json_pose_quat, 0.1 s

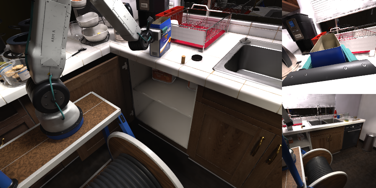R 200 -700 1076, 18 -98 0, -98 -18 0, 74. Camera -404 108 1410, 55 -56 -63, -75 -66 -7
{"arm": {"position": [0.200, -0.700, 1.076], "rotation": [0.451, 0.544, -0.454, 0.543], "gripper": 0.074}}

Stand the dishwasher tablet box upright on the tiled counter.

{"arm": {"position": [0.200, -0.700, 1.074], "rotation": [0.454, 0.541, -0.451, 0.545], "gripper": 0.070}}
